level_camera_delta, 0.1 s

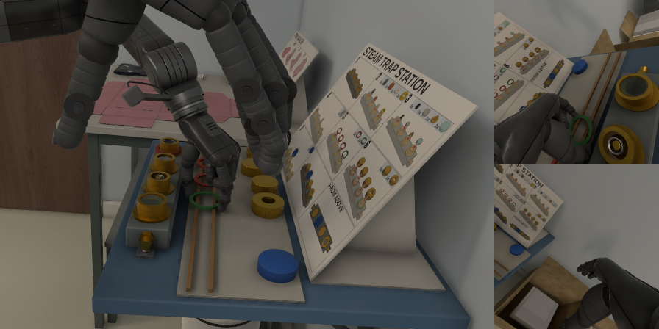R -37 103 261, 0 100 0, 99 0 12, 96, tips 15 -12 123, 21 106 124, 4 106 125, -13 107 122, -28 104 102. L -28 367 665, 0 100 -1, -84 0 54, 34, tips 15 -13 124, 15 -80 126, 6 -44 74, -10 -40 65, -21 -39 59. Base. Camera 386, 5 41 91, 99 -11 0

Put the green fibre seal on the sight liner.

R500500500 L499485499500498500484t500495499i500505499m501500498r500500498l500500498 B500500500
